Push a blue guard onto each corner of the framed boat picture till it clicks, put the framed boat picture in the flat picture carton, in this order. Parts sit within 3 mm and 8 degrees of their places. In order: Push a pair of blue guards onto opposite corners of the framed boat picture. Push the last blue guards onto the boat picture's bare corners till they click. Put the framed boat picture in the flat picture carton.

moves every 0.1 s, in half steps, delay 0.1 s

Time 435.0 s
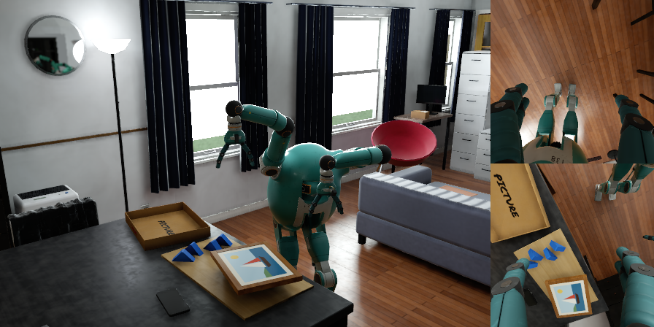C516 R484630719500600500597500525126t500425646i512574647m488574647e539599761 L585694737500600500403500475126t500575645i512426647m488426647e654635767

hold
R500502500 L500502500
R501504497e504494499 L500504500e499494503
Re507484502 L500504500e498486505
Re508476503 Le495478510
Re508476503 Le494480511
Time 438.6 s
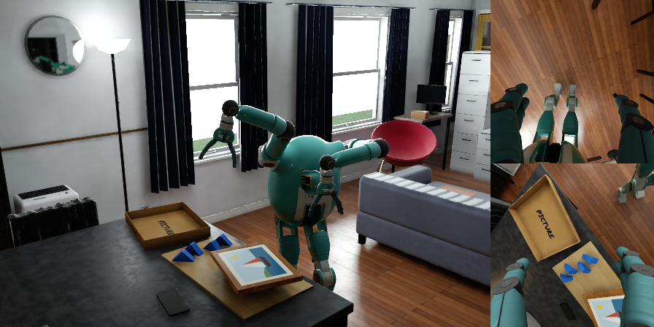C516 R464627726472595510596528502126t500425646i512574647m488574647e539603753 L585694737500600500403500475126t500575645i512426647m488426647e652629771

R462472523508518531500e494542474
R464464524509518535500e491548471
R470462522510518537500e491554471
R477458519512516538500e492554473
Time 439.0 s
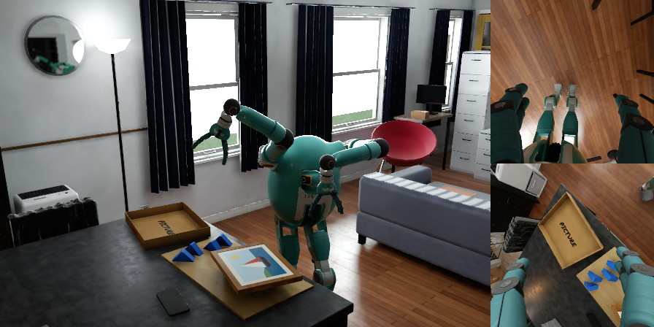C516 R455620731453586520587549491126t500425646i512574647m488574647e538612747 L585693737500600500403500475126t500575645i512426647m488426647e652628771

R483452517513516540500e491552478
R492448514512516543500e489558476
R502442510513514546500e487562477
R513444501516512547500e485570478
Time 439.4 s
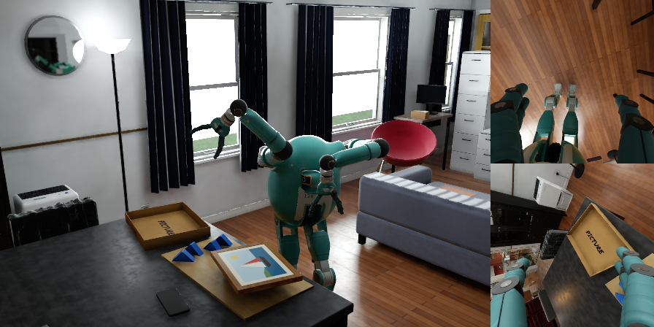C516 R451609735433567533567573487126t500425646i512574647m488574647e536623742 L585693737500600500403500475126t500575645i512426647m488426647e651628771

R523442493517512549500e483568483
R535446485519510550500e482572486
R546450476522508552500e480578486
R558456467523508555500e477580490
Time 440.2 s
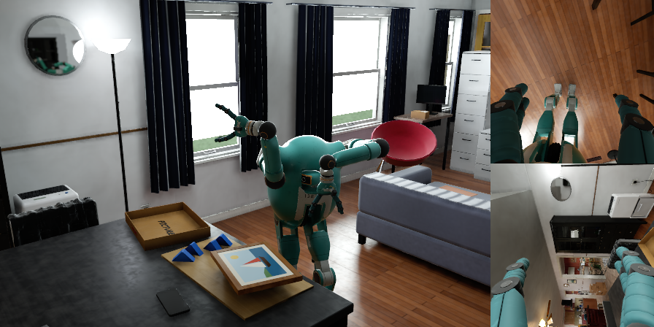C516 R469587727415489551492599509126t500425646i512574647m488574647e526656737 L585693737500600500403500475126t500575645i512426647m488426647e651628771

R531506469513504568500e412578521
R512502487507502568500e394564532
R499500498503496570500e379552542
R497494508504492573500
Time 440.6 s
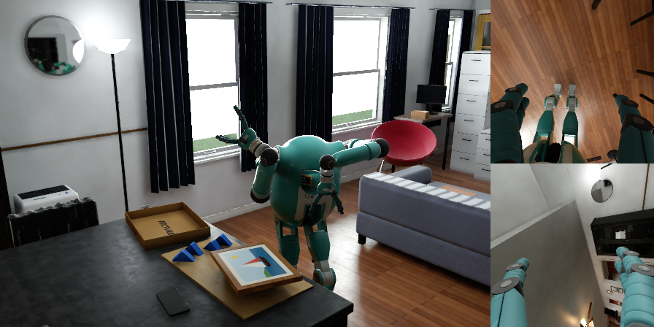C516 R478586720433445550446582518126t500425646i512574647m488574647e508673741 L585693737500600500403500475126t500575645i512426647m488426647e652628771

R507484512507488574500e372520564
R527482509510482577500e375498571
R558488501516478582500e386482571
R596506489523478588500e400468568
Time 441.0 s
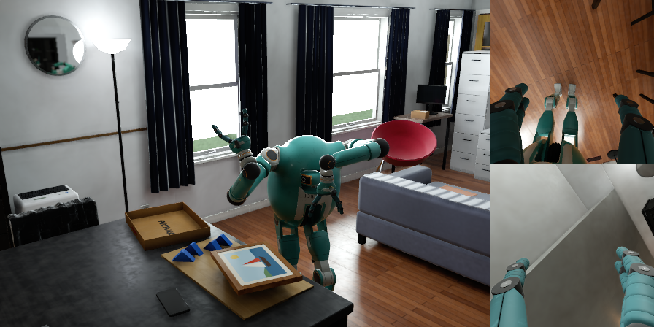C516 R481583721469415542409540513126t500425646i512574647m488574647e481677753 L585693737500600500403500475126t500575645i512426647m488426647e652628771

R638536475528478596500e417452562
R663572468532480601500e435440553
R662610470531484599500e452440542
R643640477527488594500e466444530
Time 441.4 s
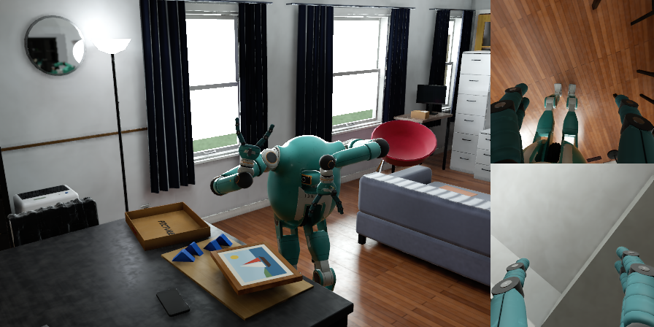C516 R510590717528407523404471497126t500425646i512574647m488574647e462668767 L585693737500600500403500475126t500575645i512426647m488426647e652628771

R618658489521492588500e476444522
R595664502511494586500e482446520
R576656525493494582500e491450510
R563628547466490569500e504458494
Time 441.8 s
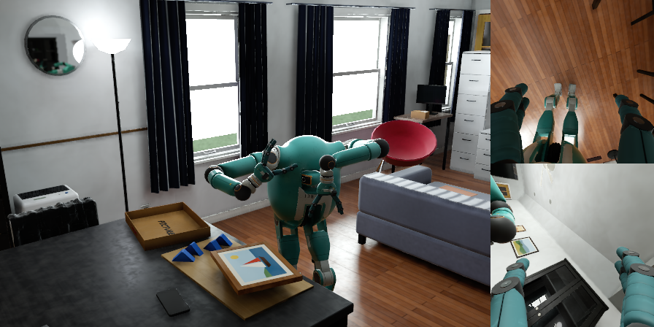C516 R537624714579441514443420482126t500425646i512574647m488574647e457657772 L585694737500600500403500475126t500575645i512426647m488426647e652629771

R554586558440484551500e516466479
R550548558425476533500e523474470
R544528554420470520500e529478463
R539514547417466512500e533476462
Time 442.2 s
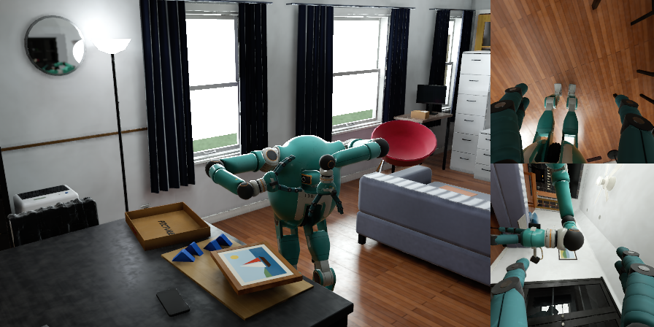C516 R550646726592484537478403514126t500425646i512574647m488574647e459650769 L585694737500600500403500475126t500575645i512426647m488426647e651628771

R533506541417466508500e533472464
R527510532423464506500e533472468
R520510524426462507500e534470470
R514508514428462508500e536462471
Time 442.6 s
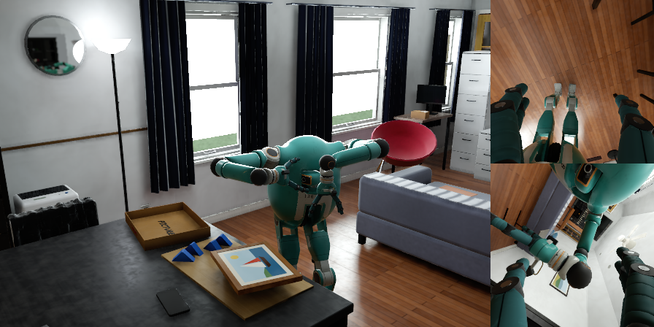C516 R557649736579519558473426561126t500425646i512574647m488574647e466645761 L585694737500600500403500475126t500575645i512426647m488426647e651628771

R511508506431462509500e537460473
R509502501435462508500e535460478
R504500494437462509500e532460483
R499494487440464512500e530456489
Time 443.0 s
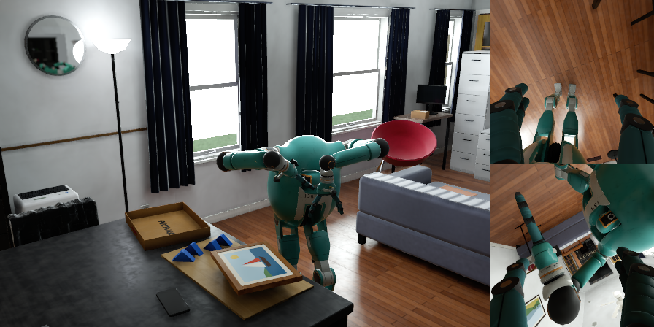C516 R559652738560554559455462581126t500425646i512574647m488574647e474636756 L585694737500600500403500475126t500575645i512426647m488426647e651628771

R498488484443464513500e531454490
R497486480446466514500e528458494
R493480477449468517500e528458496
R487480473452470520500e526452501
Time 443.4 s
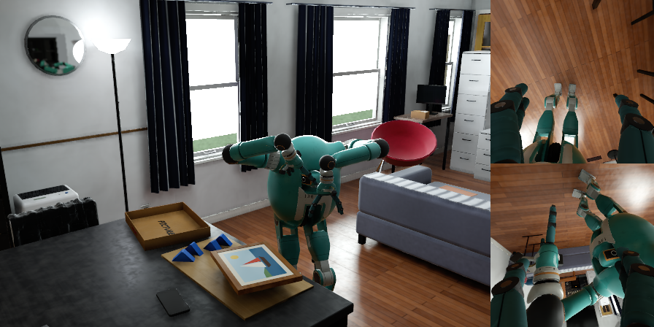C516 R558650734539581543435492575126t500425646i512574647m488574647e480627754 L585694737500600500403500475126t500575645i512426647m488426647e652629771

R485482467455472523500e525454503
R479488463457476527500e522464502
R472492459460482530500e517466506
R464506456468490534500e513472506 Le501504497
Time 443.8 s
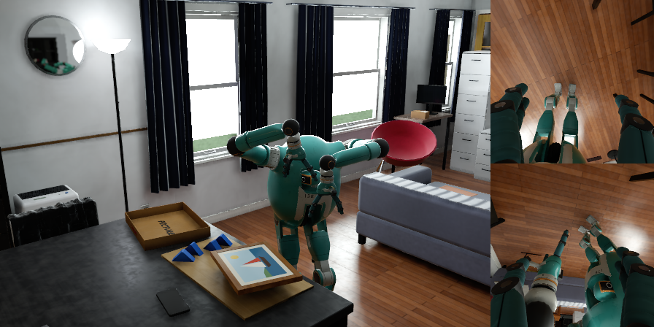C516 R554647726518597518420504560126t500425646i512574647m488574647e486618754 L585693737500600500403500475126t500575645i512426647m488426647e651628771

R457518454476496533500e510480505
R451532457482502531500e504494500
R452526463485504527500e500492504
R451538467488506526500e499496503
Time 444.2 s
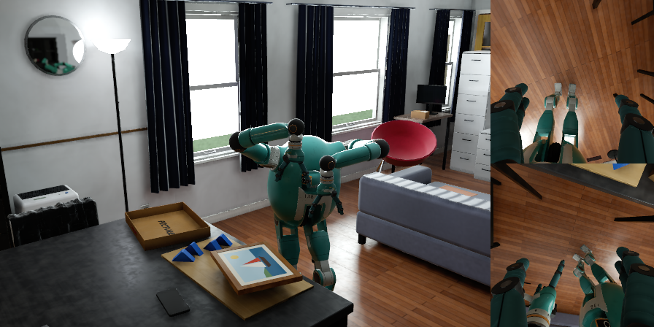C516 R545650716494600498418496557126t500425646i512574647m488574647e488614755 L585693737500600500403500475126t500575645i512426647m488426647e652628771

R453538473492508524500e496502501
R457534476495508521500e494504502
R461534481496506519500e499504498
R464528484495504515500e497504499
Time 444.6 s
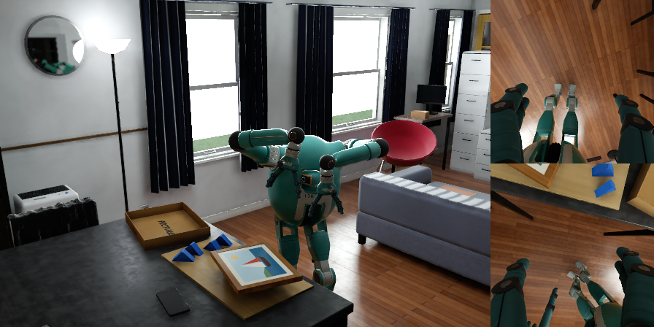C516 R534658709476597493422485561126t500425646i512574647m488574647e487614755 L585694737500600500403500475126t500575645i512426647m488426647e651628771

R468522489496504512500e494502502
R473522491498504511500
R478516493499504509500
R485514495498502507500
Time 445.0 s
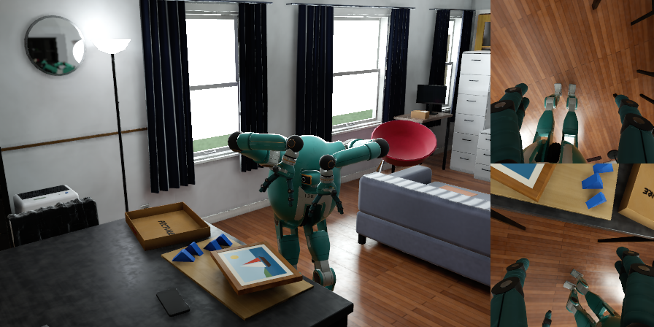C516 R527663707466594492426479564126t500425646i512574647m488574647e486615755 L585693737500600500403500475126t500575645i512426647m488426647e651628771

R490508495498502505500
R493504498
hold
hold
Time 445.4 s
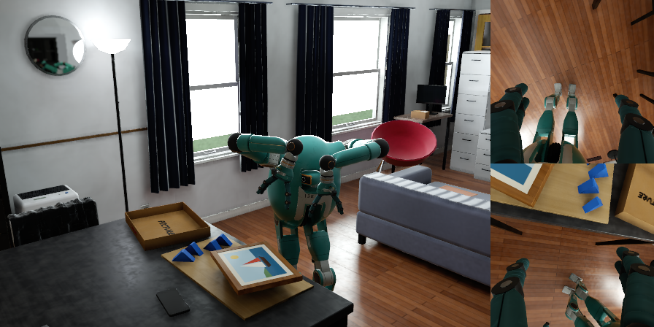C516 R524665706463592491428477565126t500425646i512574647m488574647e486615755 L585694737500600500403500475126t500575645i512426647m488426647e651628771

Rt500501500i500499500m500499500 Lt500499500i500501500m500501500
Rt500509500i500491500m500491500 L498494501500496500500t500491500i500509500m500509500
R502500499t500512500i500488500m500488500 L496488501499492503500t500488500i500512500m500512500
Rt500511500i500489500m500489500 L493478503498484505500t500489500i500511500m500511500
R503502501t500508499i500490499m500490499 L489470504499474509500t500492500i500511500m500511500
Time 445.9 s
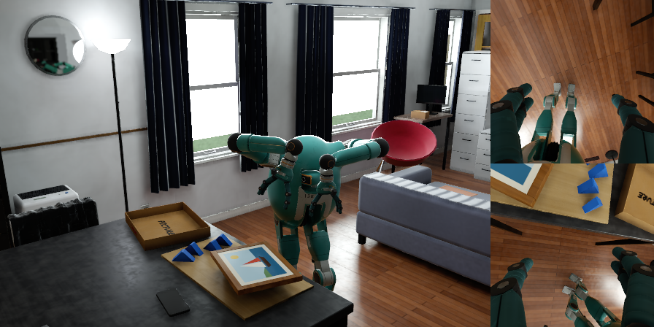C516 R524665706463592491428477565115t500433646i512565647m488565647e486615755 L585692737500600500404500472116t500567646i512434647m488434647e652628771

R503502501t500506500i500489500m500489500 L481464505500468511500t500494500i500511500m500511500
R504502499t500506500i500489500m500489500 L472462506500464511500t500494500i500511500m500511500
R504500499t500506500i500488500m500488500 L467464508500464511500t500494500i500511500m500511500
Rt500507500i500489500m500489500 L463470510501464513500t500493500i500511500m500511500
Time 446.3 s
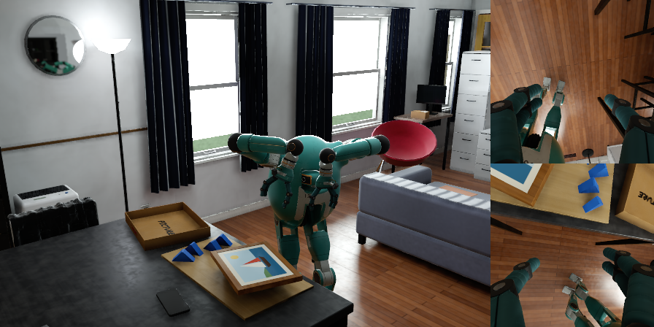C516 R525666706463592491428477565093t500442646i512552647m488552647e486615755 L580685739493600498413493451093t500558646i512448647m488448647e652624772

R503500501t500508500i500489500m500489500 L459474511501464513500t500492500i500511500m500511500
Rt500509500i500488500m500488500 L457474512502462512500t500492500i500511500m500511500
R504502499t500509500i500488500m500488500 L457478512502462512500t500491500i500512500m500512500
R504502499t500509500i500495500m500495500 L455480511503464514500t500491500i500505500m500505500
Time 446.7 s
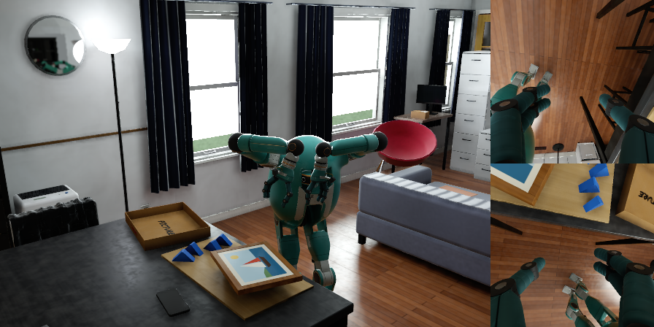C516 R525666706463592491428477565070t500451646i512539647m488539647e487615755 L572679741485599496431486429071t500549646i512461647m488461647e649620773

R504502499503498501500t500508500i500496500m500496500 L454482513505464513500t500491500i500505500m500505500
R503500501t500511500 L456482513505464513500t500489500
R503500501500500500500t500502499i500496499m500496499 L455484511506464515500t500498499i500504499m500504499
R503500501t500509498i500490498m500490498 L453488512506464515500t500491498i500510498m500510498
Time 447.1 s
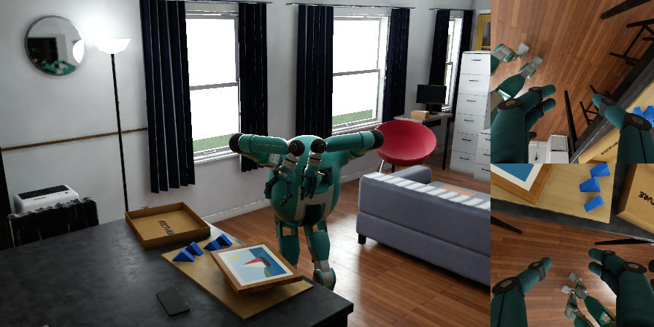C516 R526666706462592492428476565052t500462646i512532647m488532647e488615754 L562675743477597493454483413053t500538646i512468647m488468647e645618774

R504500499t500502500i500499500m500499500 L453488512508466514500t500497500i500502500m500502500
R504502499t500510498i500495499m500495499 L454488513508466514500t500490498i500505499m500505499
Rt500501501i500504501m500504501 L454488513509464514500t500499501i500496501m500496501
R503500501 L454488513510466515500
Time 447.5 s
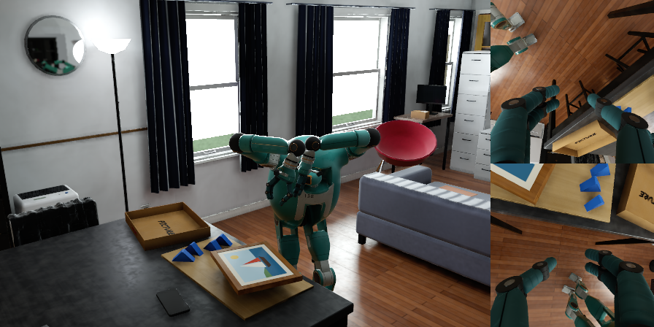C516 R527666705462592492428476565041t500469645i512527646m488527646e488615754 L551672746469595491480484403040t500531645i512473646m488473646e641616774

R503500501 L451490512510466515500t500503501
R504500500 L452492514510466515500
R504502499 L452492514510466515500
L452490514513466517500e476484509
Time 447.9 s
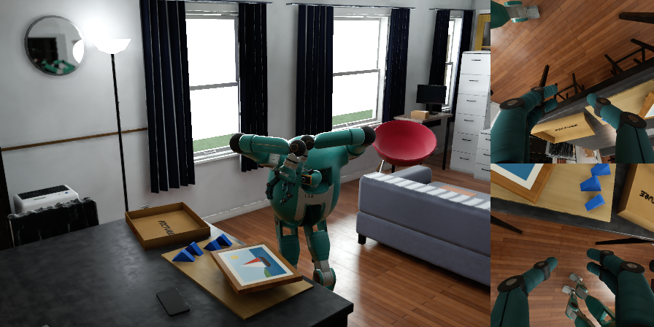C516 R527666706462592492428476565044t500469646i512530647m488530647e488615754 L541670748462592488507491401044t500531646i512470647m488470647e636614775

R502500499 L453492512513466517500
R503500501 L453492512513468517500
R504502500 L453494512515468516500
L453492512515468516500
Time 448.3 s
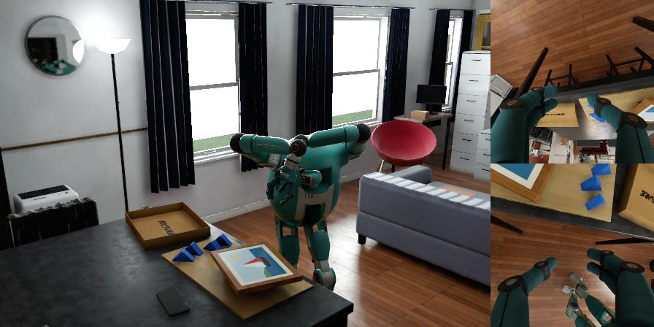C516 R528666706462592492428476565044t500469646i512530647m488530647e489615753 L530668751454588486532502405045t500532646i512470647m488470647e630611777

R502500499 L456494513514472514500
R503500501 L463496510511476513500
L473498508508482510500
R502500499 L484498504505490507500
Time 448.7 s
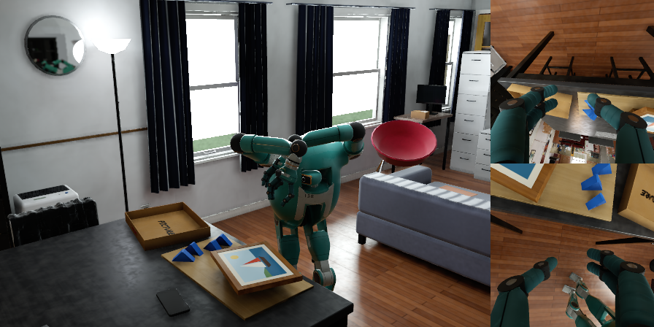C516 R528667706462592492428476565044t500469646i512530647m488530647e489616753 L521667753448584484551515415045t500532646i512470647m488470647e624609778

hold
L498500501
L500500500500500500500
hold
L500500500
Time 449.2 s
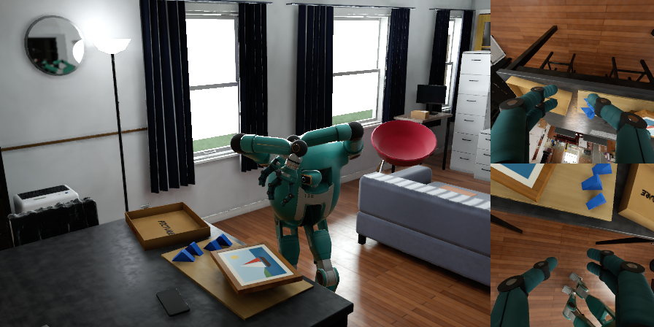C516 R529667705462592492428476565044t500469646i512530647m488530647e489616753 L519667754447583484554519418045t500532646i512470647m488470647e623609779

B503501497
B510502491
B517504484
L502502495 B524506477
B531507471
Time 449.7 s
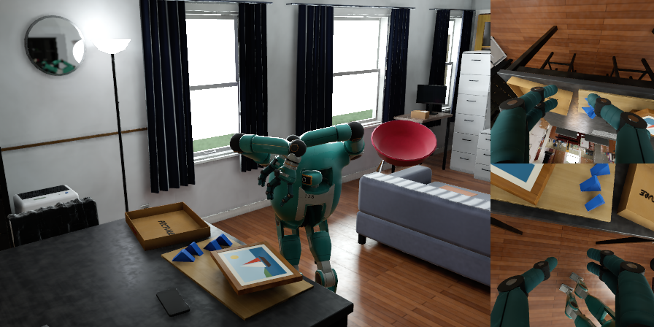C516 R527666704462592492429477567044t500469646i512530647m488530647e489615752 L518666753446583485552519417045t500532646i512470647m488470647e623609774

B538508466
B544509460
B549510455
B554511450
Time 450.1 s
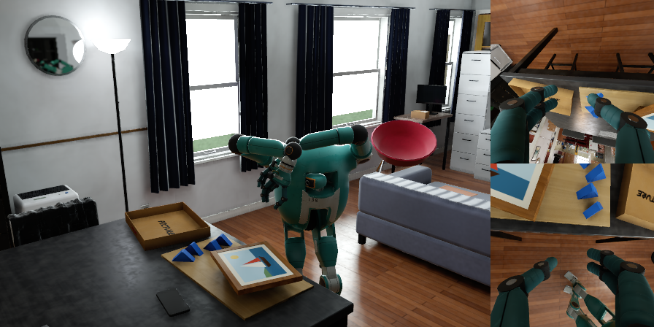C516 R520666695462592496436477573044t500469646i512530647m488530647e487616747 L516667744445583490544519412045t500532646i512470647m488470647e622609756

B558512446
B562512443
B565513439
B568513437
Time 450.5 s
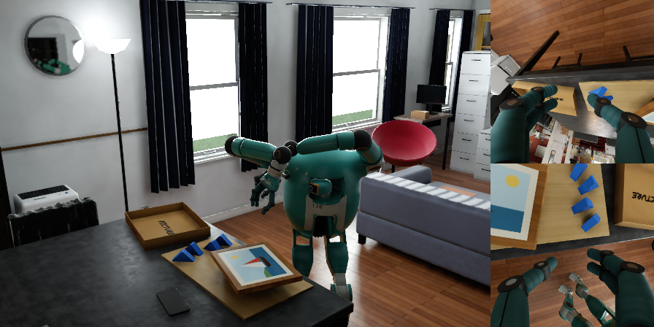C516 R507666683462592502449477583044t500469646i512530647m488530647e483616740 L511666732444583499529519406045t500532646i512470647m488470647e618609726

B570513436
B571513435
B571513434
B571513434
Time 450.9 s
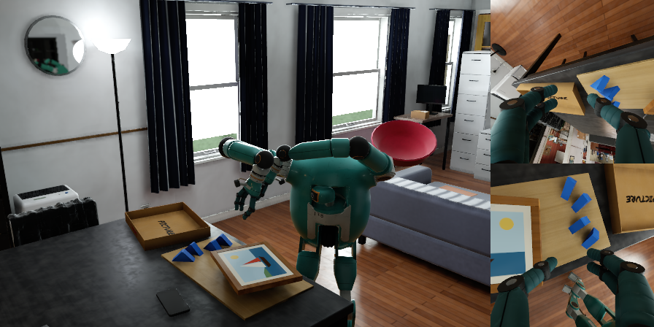C516 R489667671463592510466477591044t500469646i512530647m488530647e476616732 L503667719445583510510519402045t500532646i512470647m488470647e606609693

B570513436
R498502501502498499500 B568513438
B565513439
B562513441
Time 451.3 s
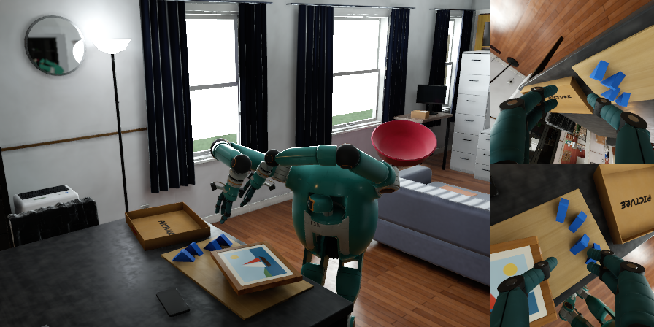C516 R469667663465592517483476596044t500469646i512530647m488530647e468616725 L491667707448583521491519402045t500532646i512470647m488470647e588609662

B558512446
R501498502 B554511450
B549510455
B544509460
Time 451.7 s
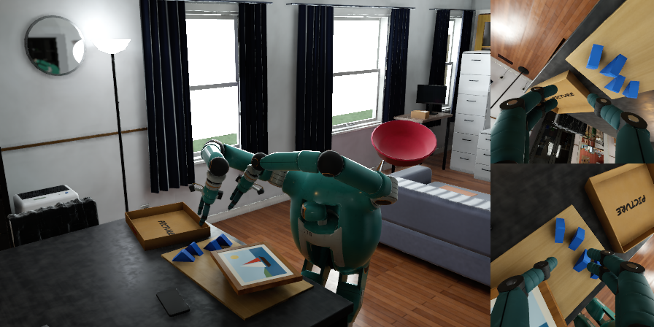C516 R451667660469592523499476597044t500469646i512530647m488530647e460616721 L480667700452583529475519405045t500532646i512470647m488470647e568609639

B538508465
B531507471
B524506477
B518504483
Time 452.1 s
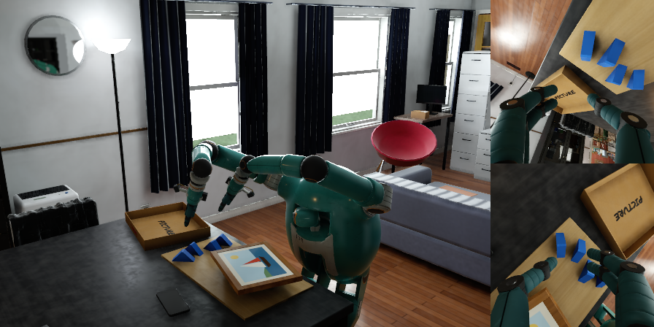C516 R439667659472592526510476597044t500469646i512530647m488530647e455616719 L472667695456583534465519408045t500532646i512470647m488470647e553609626

B511502490
hold
hold
hold
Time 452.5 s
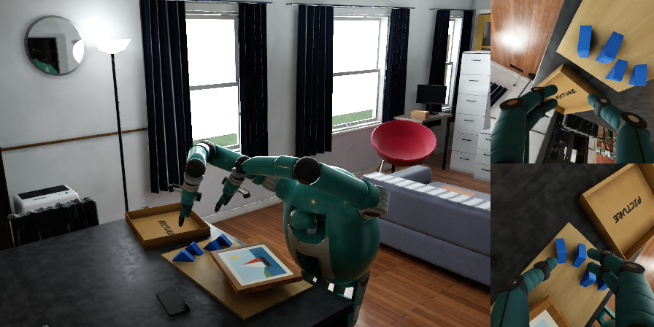C516 R434667659473592527513476596044t500469646i512530647m488530647e453616718 L469667694457583536462519410045t500532646i512470647m488470647e548609622

hold
hold
hold
hold
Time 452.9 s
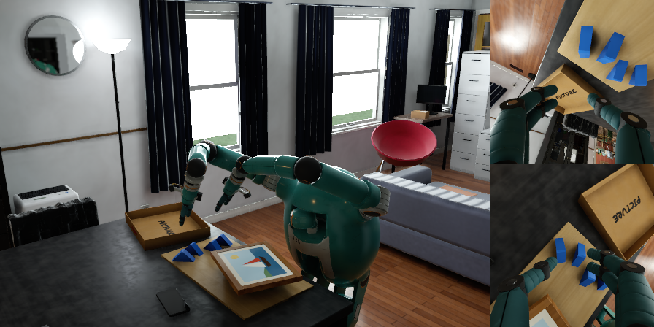C516 R435667659472592527513476596044t500469646i512530647m488530647e453616718 L470667695457583535462519409045t500532646i512470647m488470647e548609622

hold
R500508500 L500508500
R500520500 L499520498
R498538501501502502500 L501540497
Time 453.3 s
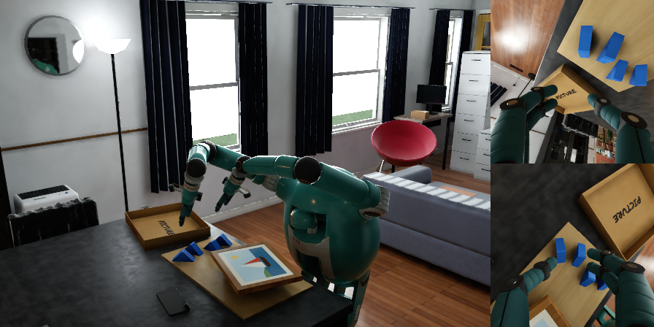C516 R435667659472592527513476596044t500469646i512530647m488530647e453616718 L470667695457583535462519409045t500532646i512470647m488470647e548609622

R497554499 L502554499500502500500
R497570499499502503500 L503570497499504498500
R498576501499502503500 L503576497
R498570501499504503500 L501572497
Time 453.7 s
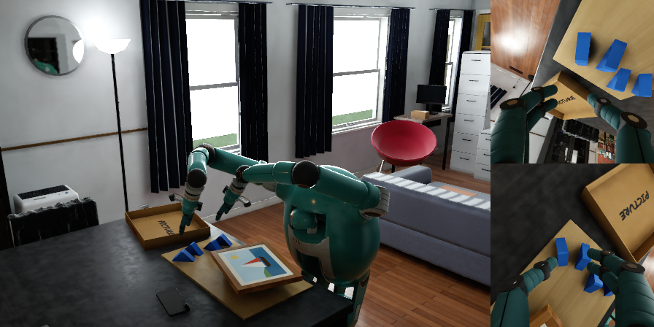C516 R435678659471592527514476596044t500469646i512530647m488530647e451620718 L470678694458583536461519410045t500532646i512470647m488470647e546613621

R497560499499502503500 L502562499500502500500
R499544498 L501544497
R500528500501500502500 L502528499
R500512500 L500512500
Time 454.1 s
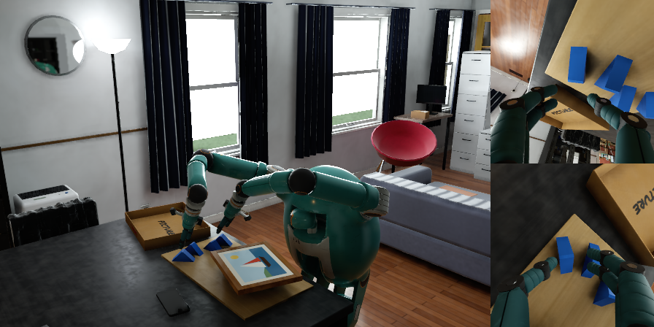C516 R434691659470592527516477596044t500469646i512530647m488530647e449625717 L470692694458583537460519410045t500532646i512470647m488470647e543619621

hold
hold
hold
R500504500 L500504500502500499500
R498510501 L503510501
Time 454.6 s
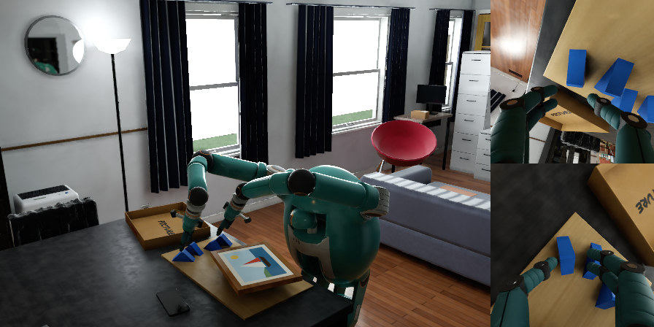C516 R434693659470591528516477596044t500469646i512530647m488530647e449626717 L470693694458583536460519410045t500532646i512470647m488470647e543620621

R498522501 L503520501
R497530499e499506496 L503530501500502500500
R497536499e499506496 L503538501
R497538499t500505500i500496500m500496500 L503538501t500495500i500505500m500505500
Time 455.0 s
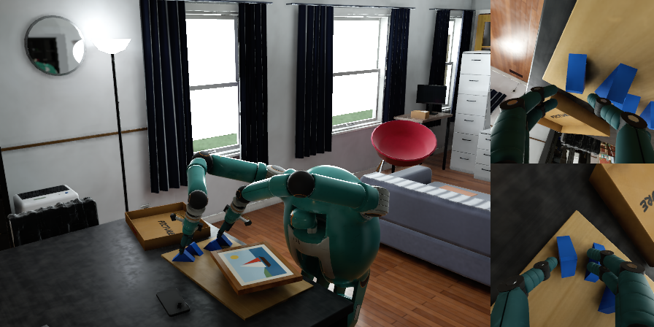C516 R434696659470591528517476596044t500469646i512530647m488530647e449627716 L471696694459583537460520411045t500532646i512470647m488470647e542622621

R500534500i500495500m500495500 L501532502
R500524500t500505500i500495500m500495500 L500524500t500495500i500505500m500505500
R500512500t500505500i500495500m500495500 L499514498t500495500i500505500m500505500
R500506500t500505500i500495500m500495500 Lt500495500i500505500m500505500
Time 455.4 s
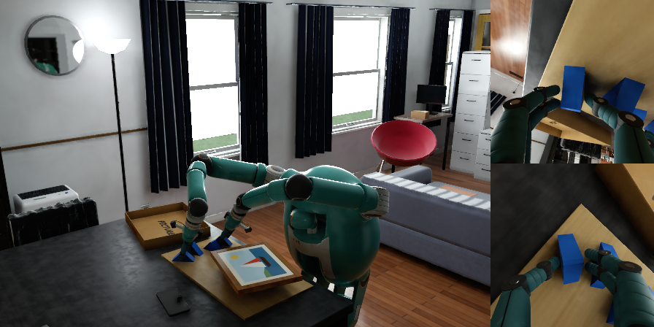C516 R434704659470591528516476596035t500473646i512526647m488526647e448629715 L471704694459583537459520411036t500527646i512474647m488474647e541625622

Rt500505500i500495500m500495500 L500502500t500495500i500505500m500505500
Rt500505500i500495500m500495500 Lt500495500i500505500m500505500
Rt500502500i500499500m500499500 Lt500499500i500501500m500501500
Rt500510496i500493497m500493497 Lt500490497i500507498m500507498
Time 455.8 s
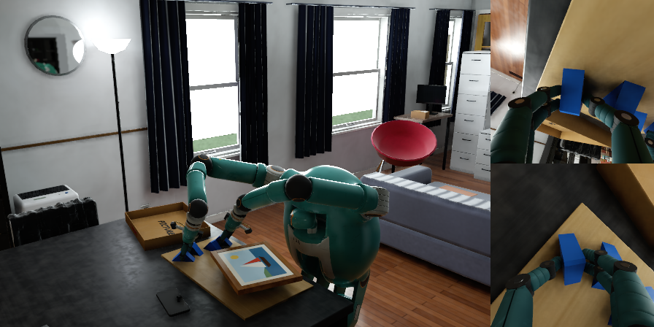C516 R434705659470591527516477596027t500478646i512522647m488521647e448630715 L471705694459583537459520411027t500523646i512479647m488479647e541625622

Rt500519492i500486495m500486495 Lt500482493i500514495m500514495
Rt500524489i500482493m500482493 Lt500476489i500519493m500519493
L500498500i500518493
R500492500i500482494m500482494 L500492500t500477490i500519493m500519493
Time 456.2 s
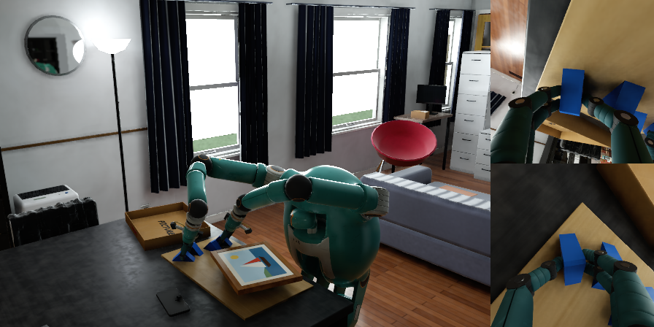C516 R434705659470591528516477596023t500480645i512520646m488520646e448630715 L471705694459583537459520411023t500520645i512480646m488480646e541625622

R500484500499500498500 L500482500
R500472500497498497500 L501464497501504502500
R500462500495496493500 L504446494500508504500
R500460500491492488500 L510430488499514509500
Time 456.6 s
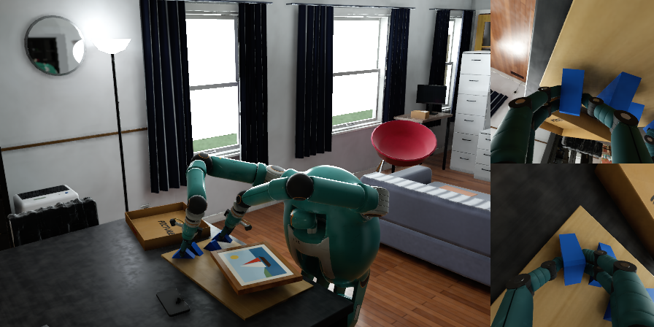C516 R434701659471592526515478596023t500480645i512520646m488520646e448629716 L471699693459583538457520412023t500520645i512480646m488480646e542623621

R500462500489490483500 L516420481497520514500
R501468502485486478500 L523418470496526519500
R500472500483486477500 L530422461496530523500
R500476500483484477500 L538430449496530523500
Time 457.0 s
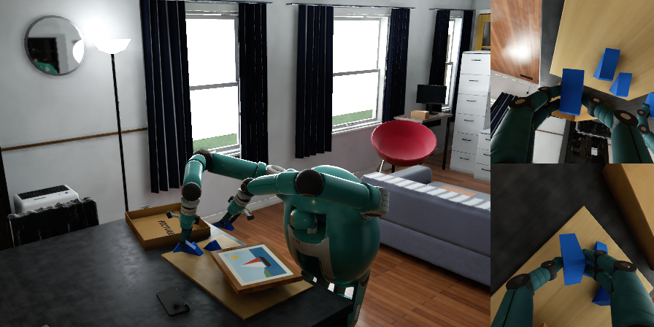C516 R434693659483597515504485599023t500480645i512520646m488520646e448626723 L475682689456579543442512420023t500520645i512480646m488480646e548617612

R500476500482484475500 L546438442496528523500
R503478501480484476500 L550446436496528523500
R504476499479484478500 L553454433495528526500
R506478498479484478500 L556462429495528526500
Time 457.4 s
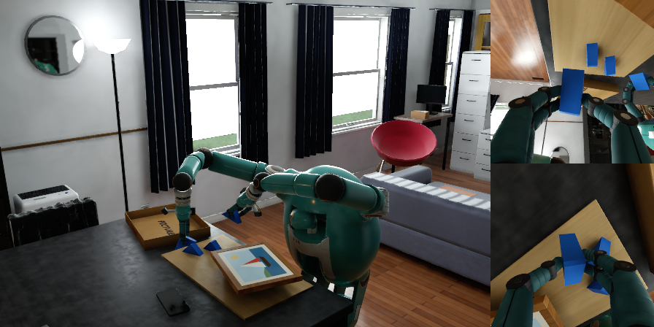C516 R434688659498600502493498600023t500480645i512520646m488520646e449627731 L484670678453573550427499432023t500520645i512480646m488480646e562616595

R507480497477484479500 L559468424493528526500
R509482495478484481500 L559476424493526526500
R510484494478484481500 L559480424494526528500
R512488493475484480500 L561484423494526528500
